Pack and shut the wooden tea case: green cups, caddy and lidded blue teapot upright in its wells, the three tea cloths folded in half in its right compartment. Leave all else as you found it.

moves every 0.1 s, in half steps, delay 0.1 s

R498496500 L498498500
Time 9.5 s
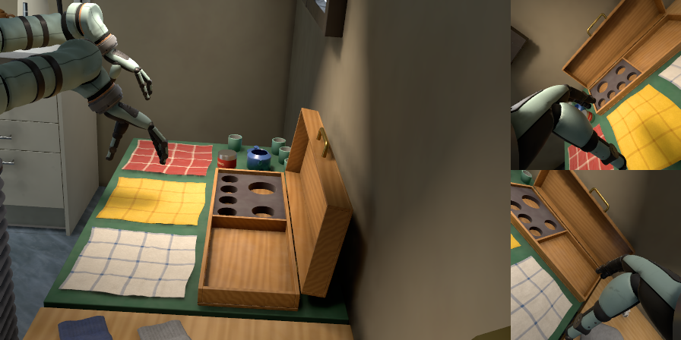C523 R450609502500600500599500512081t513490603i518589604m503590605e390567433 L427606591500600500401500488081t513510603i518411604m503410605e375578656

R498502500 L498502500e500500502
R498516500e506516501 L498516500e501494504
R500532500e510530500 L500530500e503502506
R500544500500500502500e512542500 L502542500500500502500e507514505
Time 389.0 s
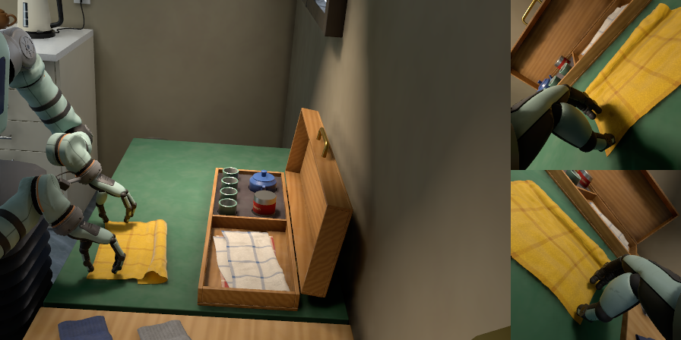C523 R432672501506600500599494509036t512515605i518563606m503563606e373646434 L427672552505600501401505490036t513485605i518436605m503436605e383649619

R500502510499500508500 L501504492499498506500
R499506506 L501506496
R496508503 L500506498500500500500e511494502
R498504500 L498504500
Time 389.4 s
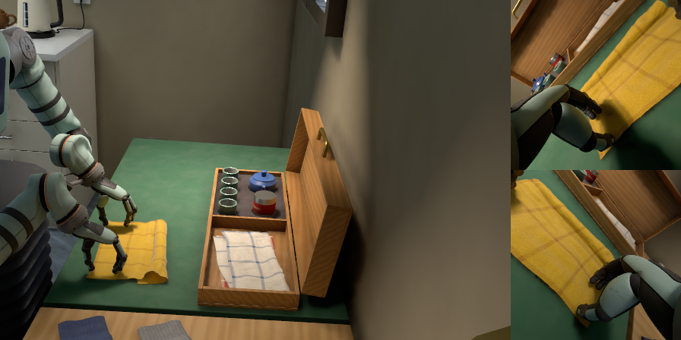C523 R432673502502600500600498509036t512515605i518563606m503563606e374647436 L428673550502600501401502490036t513485605i518436605m503436605e384649617

R500500500 L498502500
hold
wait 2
R498498500
R498500500 L498500500
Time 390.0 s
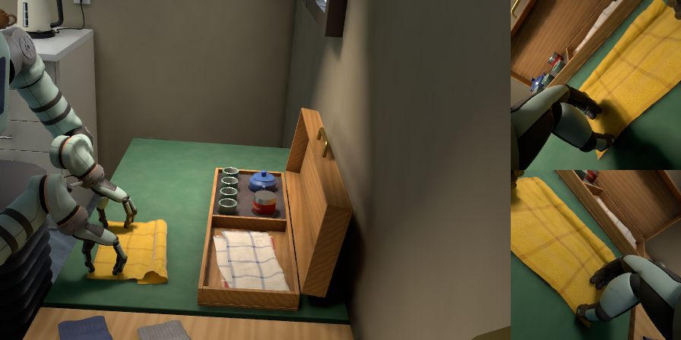C523 R432674502502600500600498509036t512515605i518563606m503563606e374647436 L428674550502600501401502490036t513485605i518436605m503436605e384649618

R498502500
R498504500 L498500500
L498500500
R498502500
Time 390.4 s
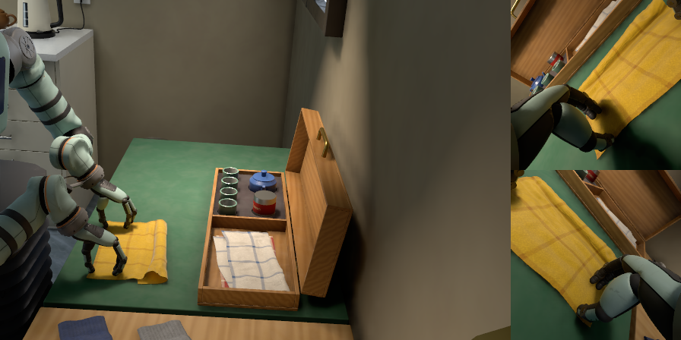C523 R432674502502600500600498509036t512515604i518563606m503563606e374647436 L427674550502600501401503490035t513484604i518436605m503436605e384649618

L500502500
Rt501500500
Lt500501500
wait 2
Rt501505500i500494500m500494500 Lt500496500i500505500m500505500
hold
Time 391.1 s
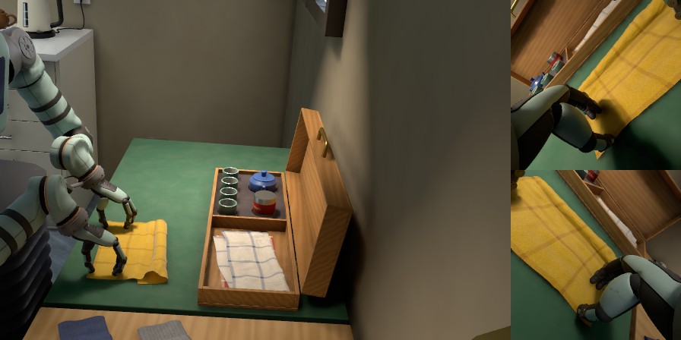C523 R432674502502600500600498509036t512515604i518563606m503563606e374647436 L428674550502600501401502490036t513485604i518437605m503436605e385649618

R498500500i500494500 Li500505500m500505500
Rt500505500i500494500m500494500 Lt500495500i500505500m500505500
Rt500505500i500494500m500494500 Li500505500m500505500
Ri500493500m500494500 Lt500495500i500506500m500505500
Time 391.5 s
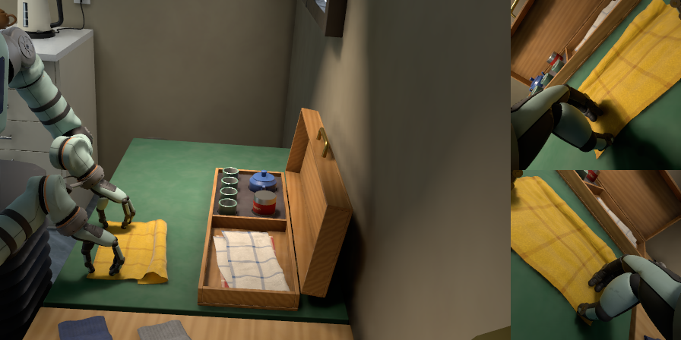C523 R432674502502600500600498509027t512516605i518556606m503557606e374647436 L427674550502600500401502490028t513484605i518443605m503443605e385649618

R500502500t500504500i500493500m500494500 L500500502t500499500i500506500m500505500
Rt501502499i500493499m500494499 Li500506500m500505500
Ri500493499m500493499 Li500506500m500505500
Ri500494499m500493499 Li500506500m500505500
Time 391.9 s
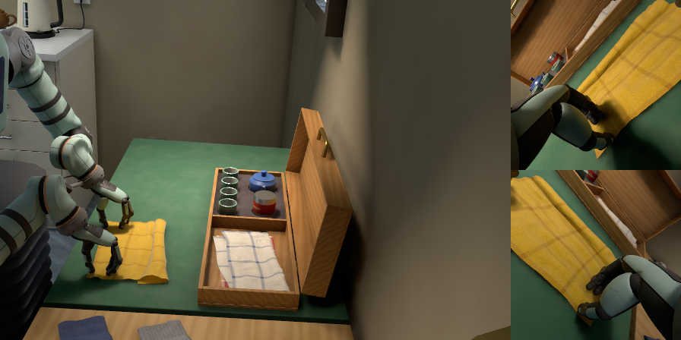C523 R432674502502600500600498509020t512516605i518548605m503551606e374647436 L427674550502600500401502490022t513484605i518450606m503449605e384649618

Ri500495500m500494500 Lt500499500i500506500m500505500
Rt500502500i500496500m500495500 L498502500i500506500m500505500
Ri500496499m500494499 Li500507499m500505500
R498502500t500502500m500499499 Li500507498m500505500
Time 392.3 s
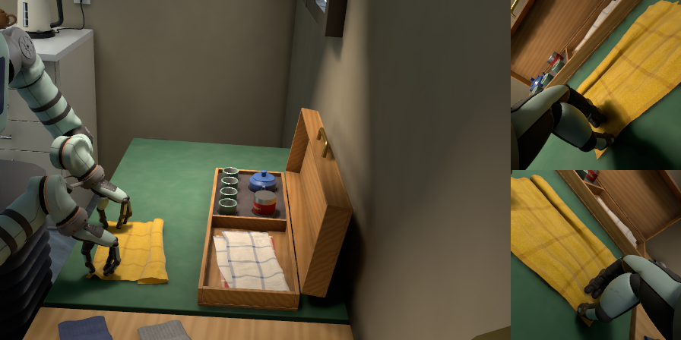C523 R432674502502600500600498509014t513517604i518542605m503545606e374647436 L428674550502600500401502489017t513484605i518456606m503454605e384649618

Rt501510499i499496498m501496498 L498500500m500506500
R498502500t501517496i499493497m501495497 Lm500506500
Rt502522495i498490496m501494497 Lt500492499i500502499m500503498
Ri499491496m500495498 Lt501484497i499506497m501505497
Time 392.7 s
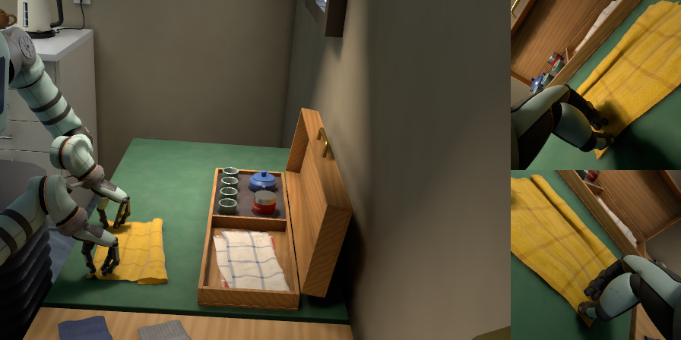C523 R432674502502600500600498509002t513524603i517536603m504541604e374647436 L428674550503600501401503489011t513484605i518462604m503458607e385649618

R500502500t502516495m500496499 Lt501477495i498511495m501507496
Rt502517495i497491496m500495500 L500502502t502478494i498510495m501506497
Ri498489494 Lm500505498
L500500500t502485495m500504499
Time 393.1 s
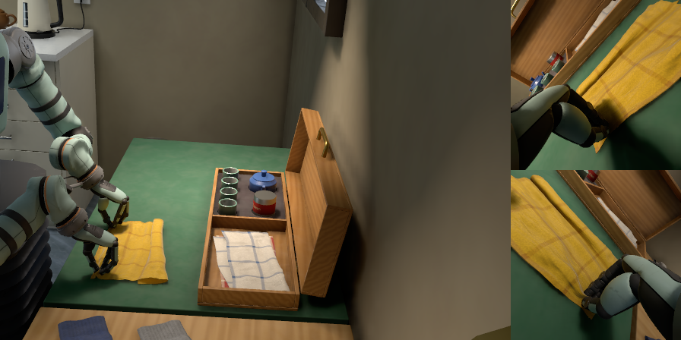C523 R432674502502600500600498509000t512526603i517537604m503537603e374647436 L427674550502600500401502490000t513472603i517466603m504464603e384649618

R500498500t502518494m501495498 L500498500
Lt502484494
Rt502518494
hold
